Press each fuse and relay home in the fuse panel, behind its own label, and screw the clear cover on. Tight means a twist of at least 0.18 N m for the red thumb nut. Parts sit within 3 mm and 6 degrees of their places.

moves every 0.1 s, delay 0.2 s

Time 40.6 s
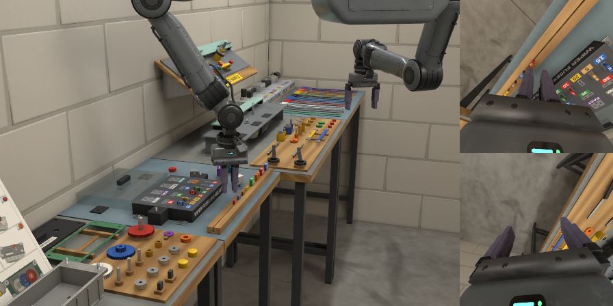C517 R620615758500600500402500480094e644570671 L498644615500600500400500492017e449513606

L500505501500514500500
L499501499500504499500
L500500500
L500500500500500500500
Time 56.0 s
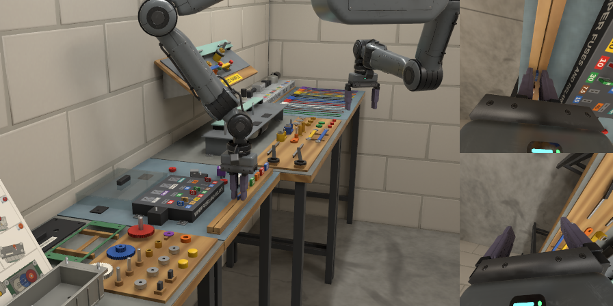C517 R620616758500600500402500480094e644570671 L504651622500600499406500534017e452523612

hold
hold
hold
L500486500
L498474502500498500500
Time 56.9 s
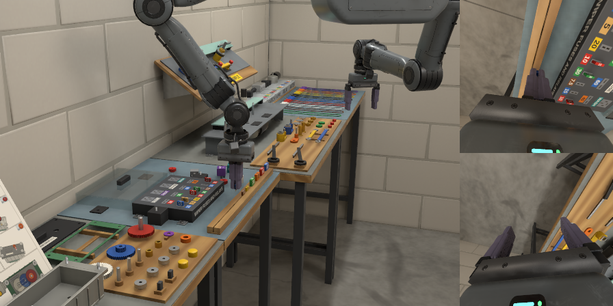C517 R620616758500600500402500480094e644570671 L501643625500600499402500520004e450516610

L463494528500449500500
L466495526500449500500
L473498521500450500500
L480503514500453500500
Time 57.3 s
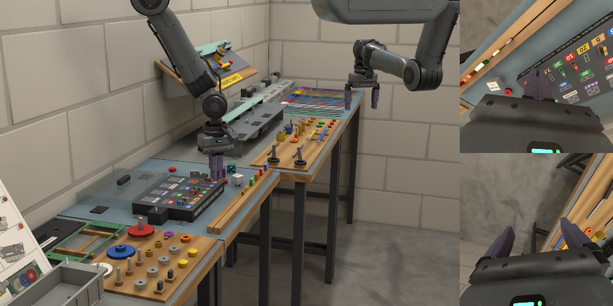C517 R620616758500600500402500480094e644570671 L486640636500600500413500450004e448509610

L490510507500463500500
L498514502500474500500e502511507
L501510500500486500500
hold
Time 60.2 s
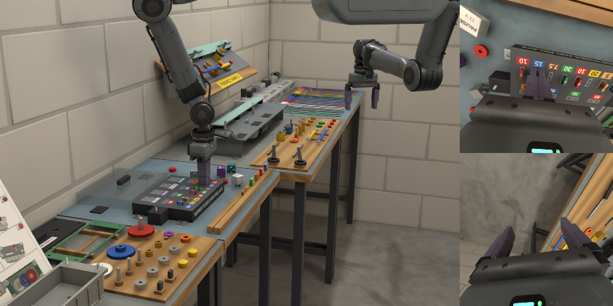C517 R620616758500600500402500480094e644570671 L479647641501600499467500406004e448513613

L500500499
hold
L500500499
hold
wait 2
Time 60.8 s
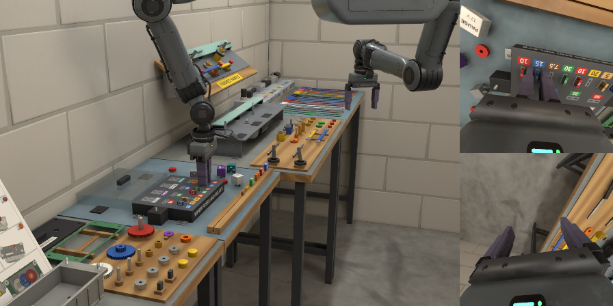C517 R620616758500600500402500480094e644570671 L479647641501600500467500406017e448513613

L500492500
L502485499500502500500
L510487496500513500500
L523493493500526500500
L535497488500539500500
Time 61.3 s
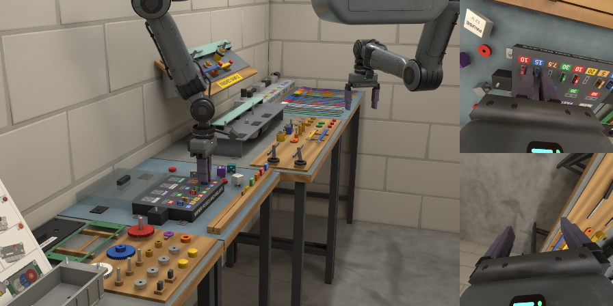C517 R620616758500600500402500480094e644570671 L479643641501600500466500406017e448510612

L541499485500548500500
L542504485500551500500
L539508487500552500500
L531508489500550499500e506518509
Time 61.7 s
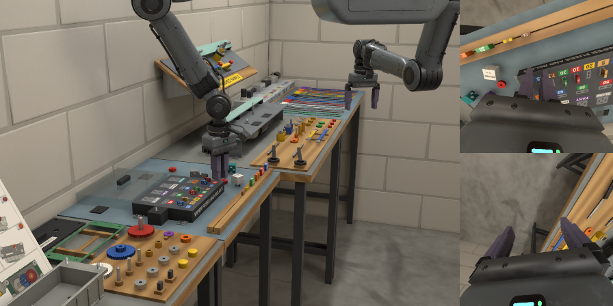C517 R620616758500600500402500480094e644570671 L493641636500600499421500439017e448512612

L522506492500546499500
L510507497500537500500
L503508498500526500500
L500505500500514500500
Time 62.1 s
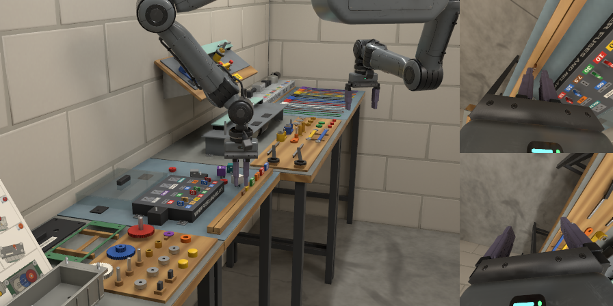C517 R620615758500600500402500480094e644570671 L506644632500600499400500509017e451520615

hold
hold
hold
hold
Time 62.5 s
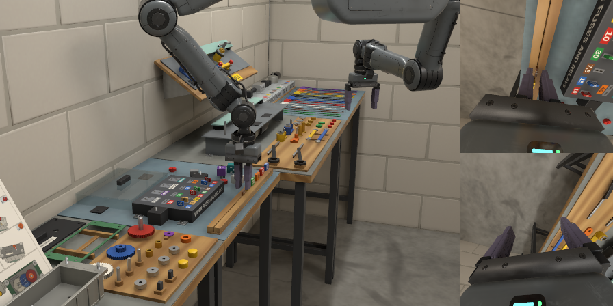C517 R620616758500600500402500480094e644570671 L507647631500600499406500534017e452522616

L500505500
L500510500
L501511500
L500509499
L500505499
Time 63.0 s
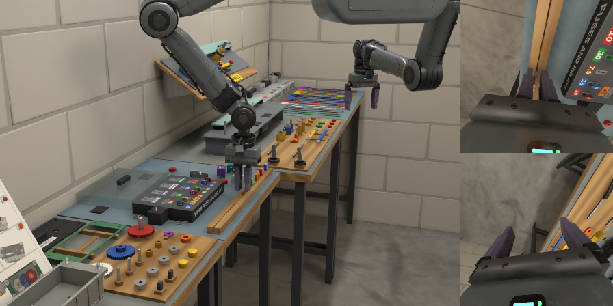C517 R620616758500600500402500480094e644570671 L507649631500600499406500534017e452524616

hold
hold
L499500500500500500483
hold
hold
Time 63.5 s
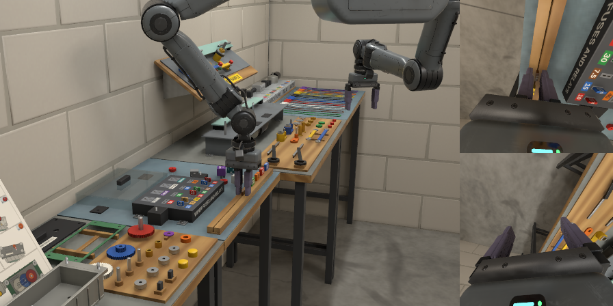C517 R620616758500600500402500480094e644570671 L507651631500600499406500534017e453526617

hold
hold
hold
hold
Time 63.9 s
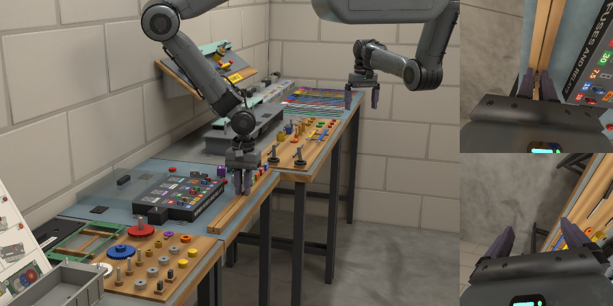C517 R620616758500600500402500480094e644570671 L507651631500600499406500534010e453526617

hold
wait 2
L500486500
L498473500500498500500
L487477501500487500500
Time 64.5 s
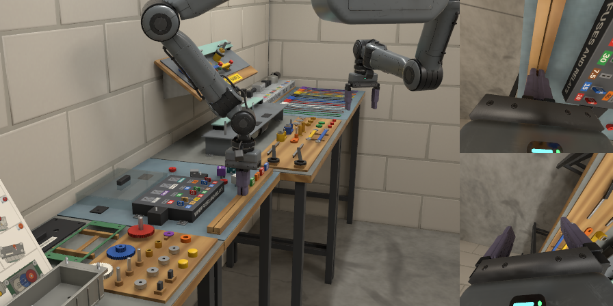C517 R620616758500600500402500480094e644570671 L507651631500600499406500534004e453526617

L476487503500474500500
L465489504500461500500
L456488505500452500500
L454493505500449500500
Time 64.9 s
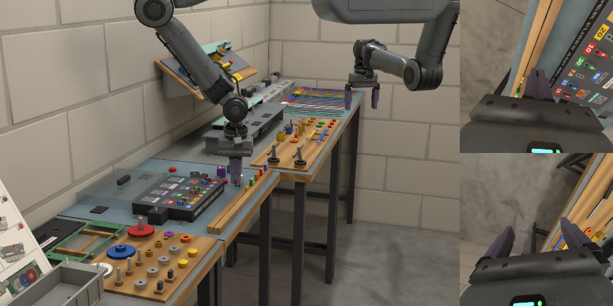C517 R620616758500600500402500480094e644570671 L500642632500600499400500506004e450516613

L458500505500449500500
L467503504500450500500
L477505502500453500500
L488510501500463500500
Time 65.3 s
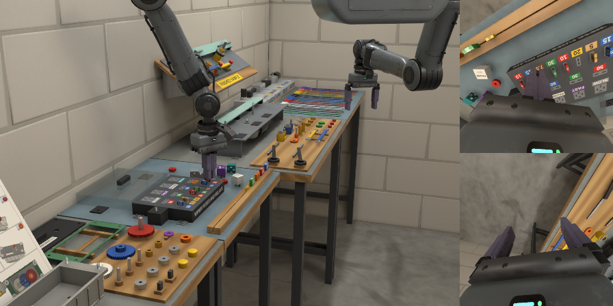C517 R620616758500600500402500480094e644570671 L481639634501600499425500434004e447506609

L497514501500474500500
L500510501500486501500
L500503500
hold
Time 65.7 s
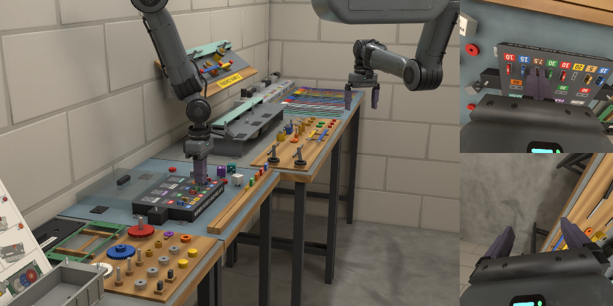C517 R620616758500600500402500480094e644570671 L476644635501600500466500406004e447507609

hold
hold
L500502500
L500504500
L500506499
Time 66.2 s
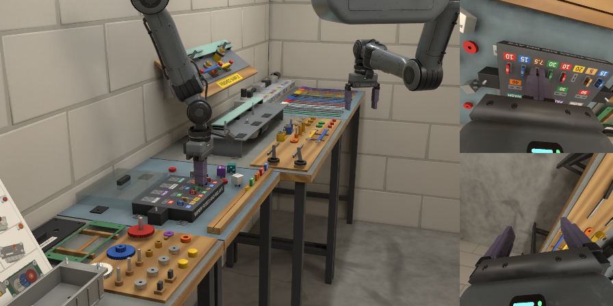C517 R620616758500600500402500480094e644570671 L476644635500600500467500406004e448508609

L500508500e500504505
L500511500
L500515500
L500513500500500500500
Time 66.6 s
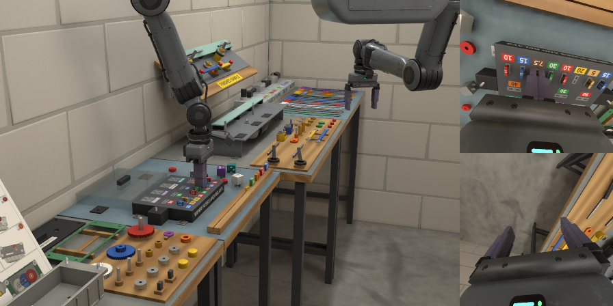C517 R620616758500600500402500480094e644570671 L476646634501600500467500406004e448509610

hold
L502501500
hold
hold
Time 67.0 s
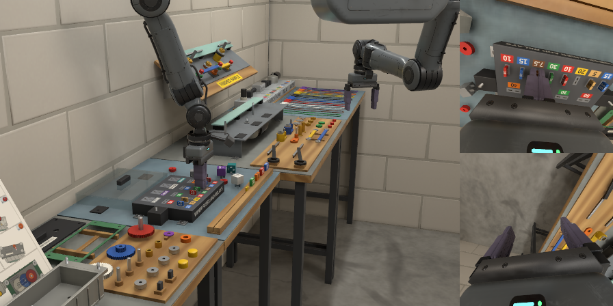C517 R620616758500600500402500480094e644570671 L476647634501600500467500406004e448510611

hold
hold
L501495500
L500489500
L500489500
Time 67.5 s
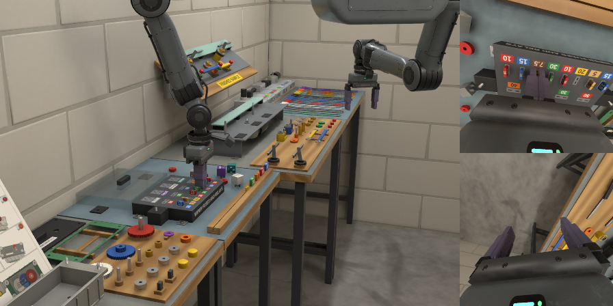C517 R620616758500600500402500480094e644570671 L476647634500600500467500406004e448510611

hold
hold
hold
hold
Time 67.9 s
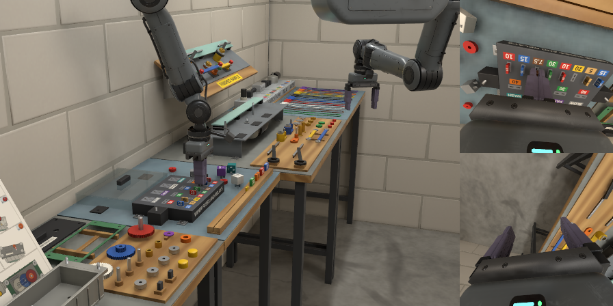C517 R620615758500600500402500480094e644570671 L476644634501600500467500406004e447507610

L499501500
L500503500
L500506500
L500507500
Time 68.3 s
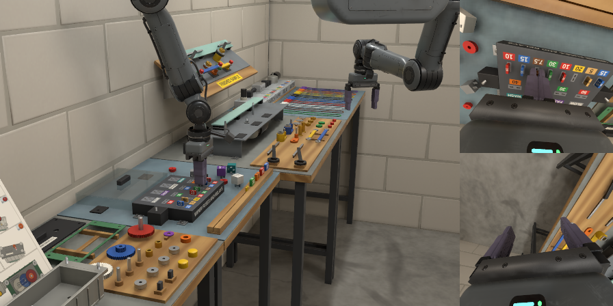C517 R620616758500600500402500480094e644570671 L476644634501600500467500406004e447507610

L500505500
hold
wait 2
L499505500
L499510500
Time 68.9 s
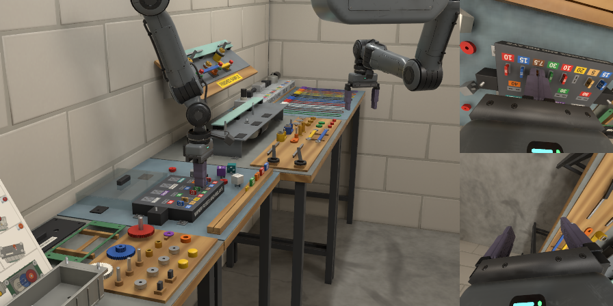C517 R620616758500600500402500480094e644570671 L476646634501600500467500406004e448509610

L499515500
L499514500
hold
hold
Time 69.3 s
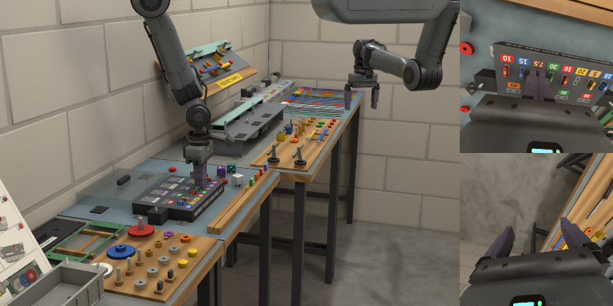C517 R619616758500600500402500480094e644570671 L476647634501600500467500406004e448510611

L499505500
L499500500
L499499500
hold
hold
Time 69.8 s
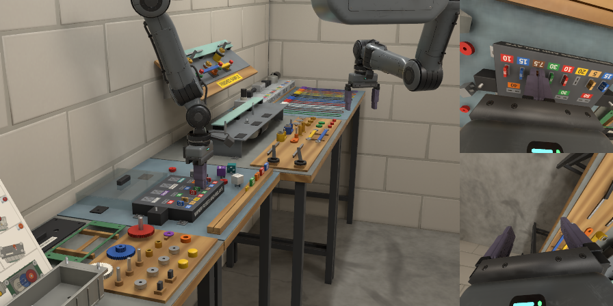C517 R620616758500600500402500480094e644570671 L476647634501600500467500406004e448510611

hold
L499499500500500500513
hold
hold
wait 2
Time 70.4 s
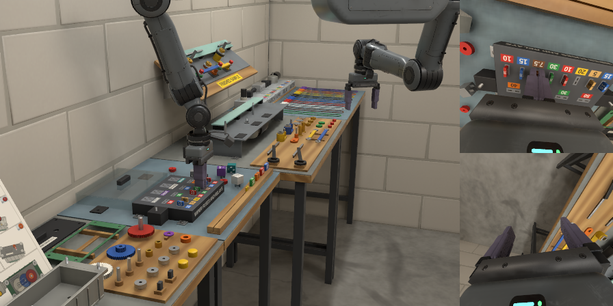C517 R620615758500600500402500480094e644570671 L476647634501600500467500406004e448510611

hold
hold
hold
L500491500
L502484501500502500500
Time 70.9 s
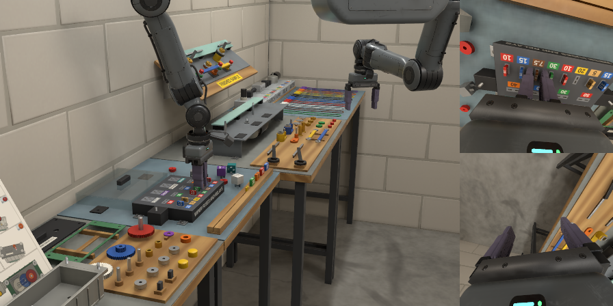C517 R620616758500600500402500480094e644570671 L476647634501600500467500406017e448510611

L513486502500513500500
L528493504500527500500
L542497506500539500500
L549498507500547500500
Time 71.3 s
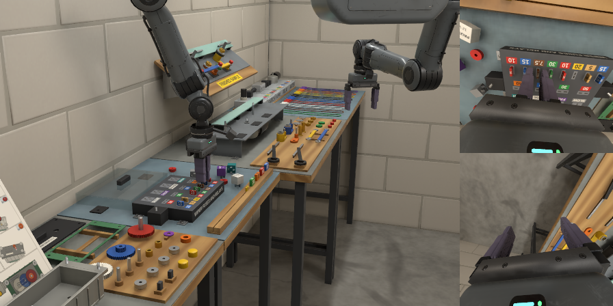C517 R620616758500600500402500480094e644570671 L480641635501600500454500411017e447506610

L550503507500551500500e506526517
L547509507500552500500
L537509506500550500500
L526507503500546500500
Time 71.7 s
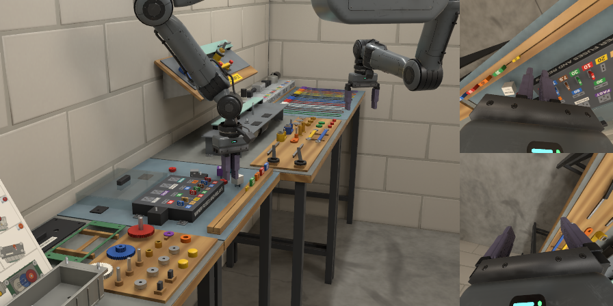C517 R620615758500600500402500480094e644570671 L501642638500600499406500465017e449515614

L512507501500537500500
L503508501500526500500
L500505500500514500500
hold
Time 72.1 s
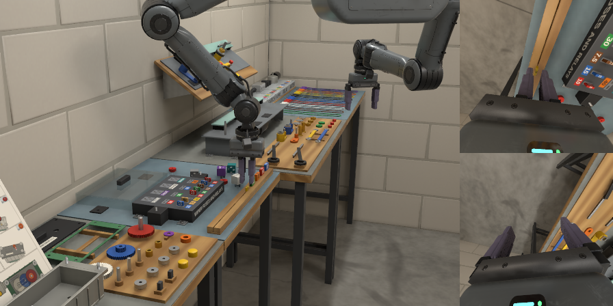C517 R620616758500600500402500480094e644570671 L510646640500600499404500527017e453525621

hold
hold
hold
L500505501
L500510501
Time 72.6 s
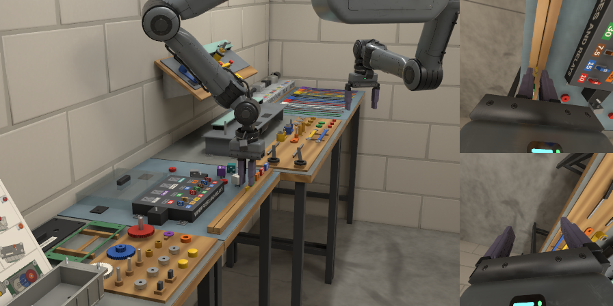C517 R620616758500600500402500480094e644570671 L510646640500600499406500534017e453525621

L500511501
L500509500
L500505500
hold
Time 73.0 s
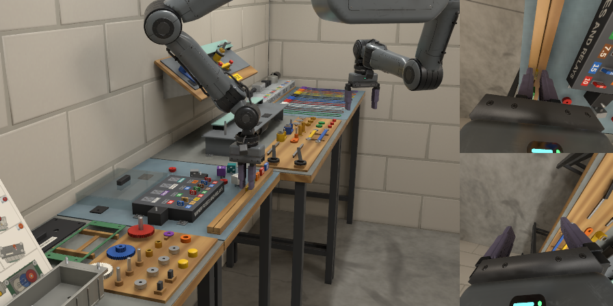C517 R620616758500600500402500480094e644570671 L510650640500600499406500534017e454528622

L500500500
L499500500500500500483
hold
L500500500
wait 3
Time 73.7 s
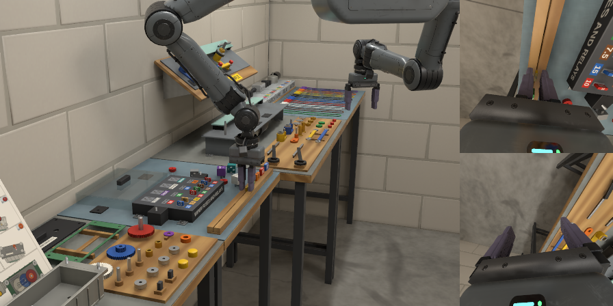C517 R620616758500600500402500480094e644570671 L510651640500600499406500534017e455528622

hold
hold
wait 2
L500486500
L498474499500498500500
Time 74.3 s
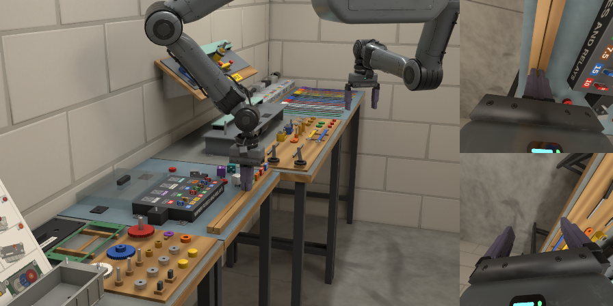C517 R620616758500600500402500480094e644570671 L510651640500600499406500534004e455528622

L487477493500489500500
L475486485500479500500
L464491477500469500500
L457492472500462500500
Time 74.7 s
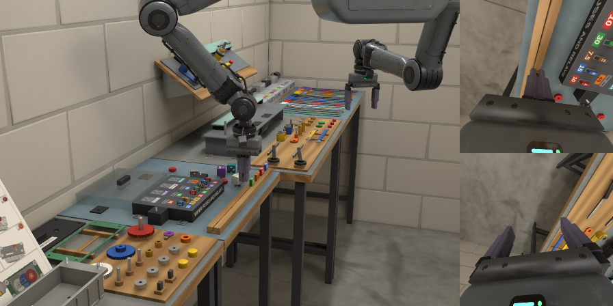C517 R620616758500600500402500480094e644570671 L506642638500600499403500522004e452522619

L453491471500459500500
L453492471500459500500
L455497472500459500500
L459503474500459500500
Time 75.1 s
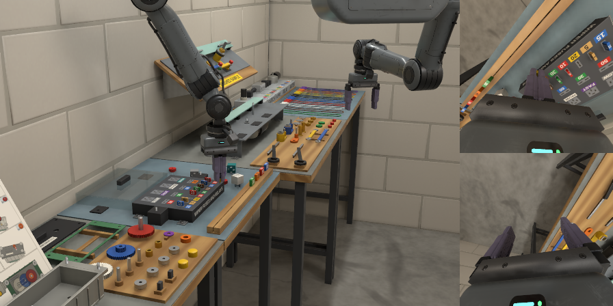C517 R620616758500600500402500480094e644570671 L487639626500600499406500465004e448507609

L467505479500461500500
L477505485500464500500
L488510493500471500500
L497514498500479500500
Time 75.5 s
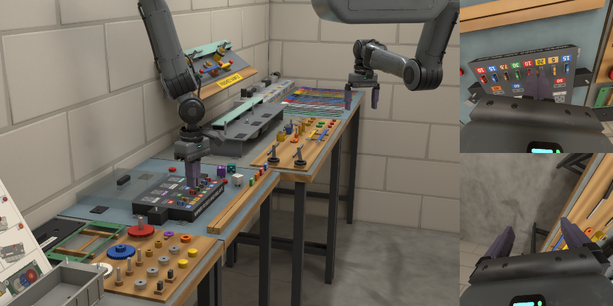C517 R620616758500600500402500480094e644570671 L471639615501600499443500418004e447498605

L501510501500489500500
hold
L499500500
L500500500500500500500
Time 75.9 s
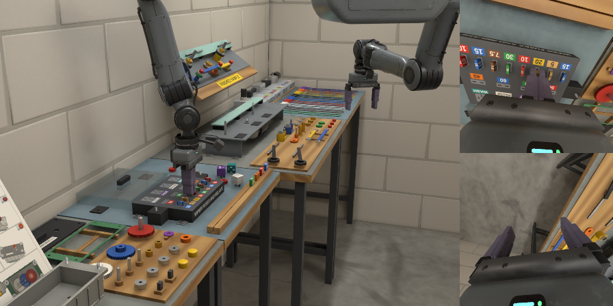C517 R620616758500600500402500480094e644570671 L469644614501600500467500406004e447501605

hold
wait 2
L500502500
L500504500
L500506500
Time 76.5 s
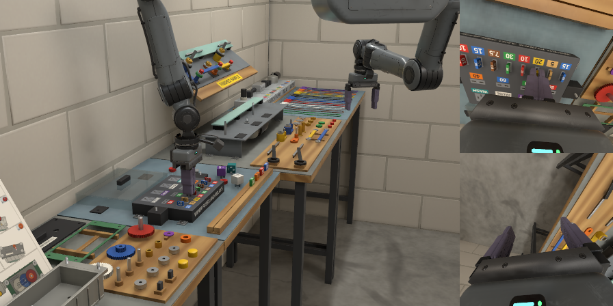C517 R620616758500600500402500480094e644570671 L469644614501600500467500406004e447501605

L500508500
L500511500
L500515500
L500512500
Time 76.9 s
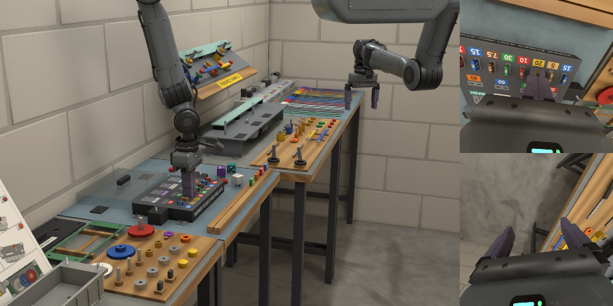C517 R620616758500600500402500480094e644570671 L469646614501600500467500406004e447503605

hold
L500512500
hold
L500511500
L500505500
L500500500
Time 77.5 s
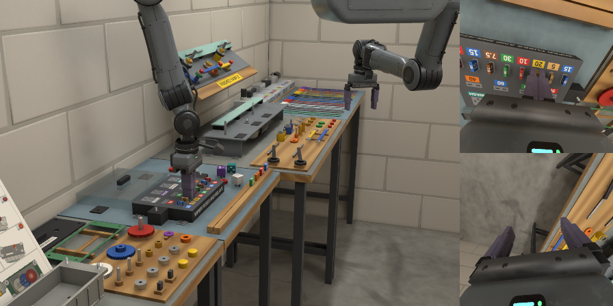C517 R619616757500600500402500480094e644570671 L469647614501600500467500406004e448504606

L500499500
L500498500
hold
hold
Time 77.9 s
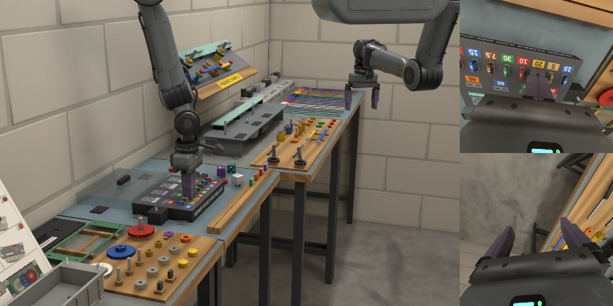C517 R620616758500600500402500480094e644570671 L469647614501600500467500406004e447504606

L500498500500500500513
hold
hold
hold
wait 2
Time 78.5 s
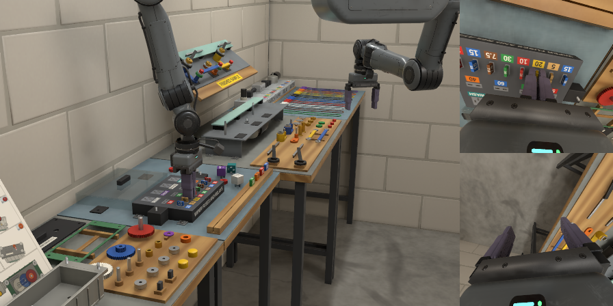C517 R620615758500600500402500480094e644570671 L469647614501600500467500406015e447504606

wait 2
L500493500
L502486501500501500505
L510487509500509500500
L521492518500518500500
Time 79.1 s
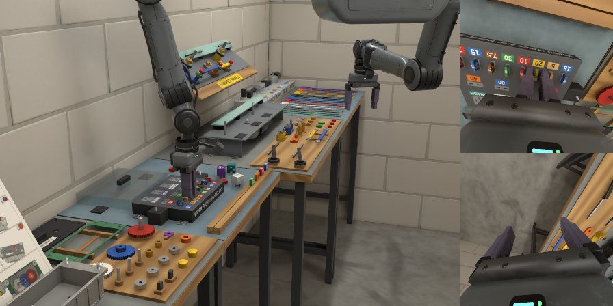C517 R620616758500600500402500480094e644570671 L469645614501600500467500406017e447502605

L532494527500526500500
L539495532500531500500
L542497534500534500500e501520516
L542498535500534500500
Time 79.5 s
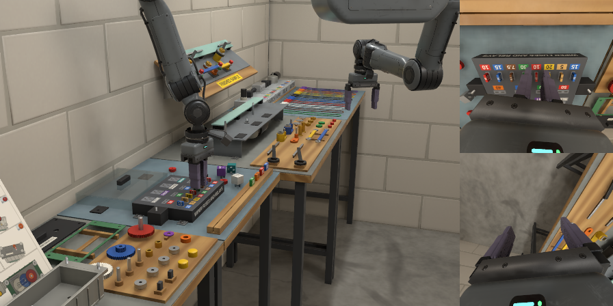C517 R620616758500600500402500480094e644570671 L478640621501600499444500417022e447502606

L541501536500534500500
L541504533500534500500
L540505532500534500500
L537505531500534500500
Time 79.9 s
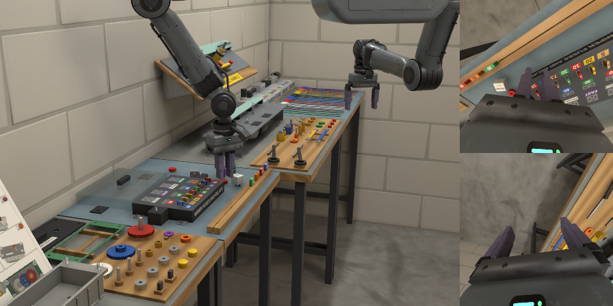C517 R620616758500600500402500480094e644570671 L496640637500600499410500456022e448513614

L529504524500533500500
L520503516500530500500
L509505508500523500500e506508516
L503508502500517500500
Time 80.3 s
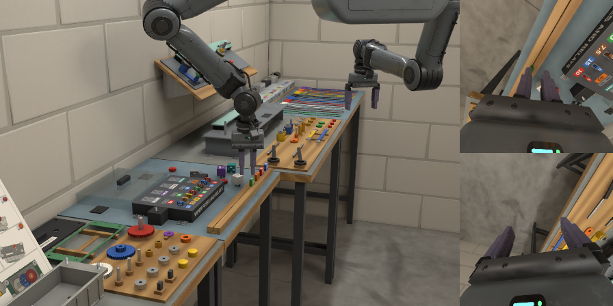C517 R620615758500600500402500480094e644570671 L512642650500600499400500507022e453526626

L500505500500509500500
hold
L500500500
hold
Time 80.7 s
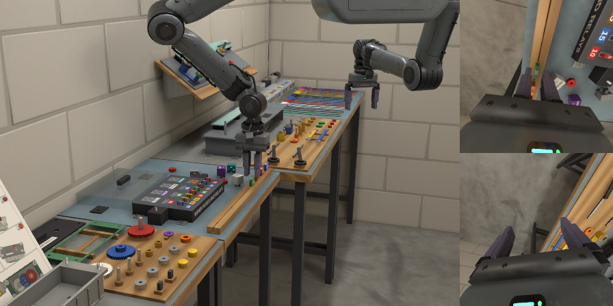C517 R620616758500600500402500480094e644570671 L515644652500600499406500534022e455528631

hold
hold
L500507500
L500513501
L500514501
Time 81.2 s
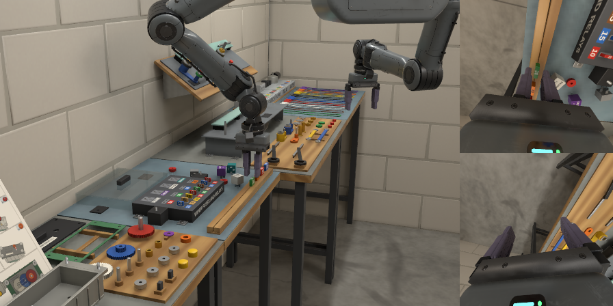C517 R620616758500600500402500480094e644570671 L515644652500600499406500534022e455528631

L499513500
L500508499
hold
hold
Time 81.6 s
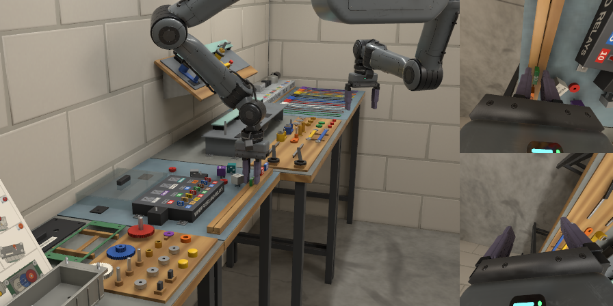C517 R620616758500600500402500480094e644570671 L514650652499600499406500534022e457532631

L500499500500500500478
L500500500
hold
hold
hold
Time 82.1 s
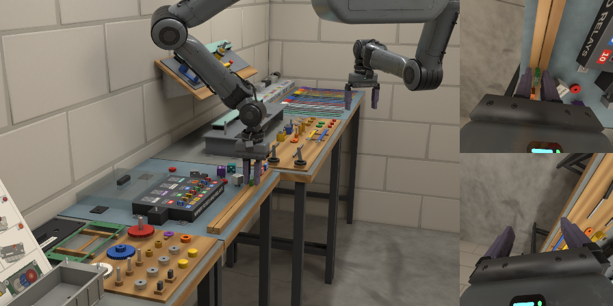C517 R620616758500600500402500480094e644570671 L515651652500600499406500534018e457532631

hold
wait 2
L500483500
L498469499
L486473493
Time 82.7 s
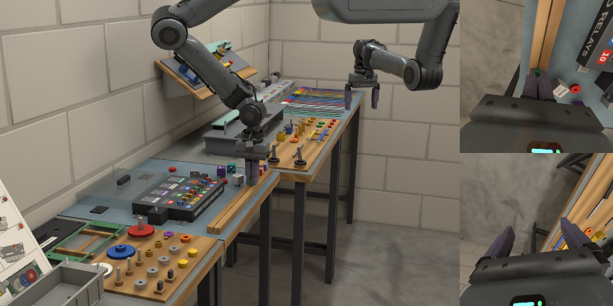C517 R620616758500600500402500480094e644570671 L515650652500600499406500534008e457532631

L473483486
L460485479
L452485474
L448489472
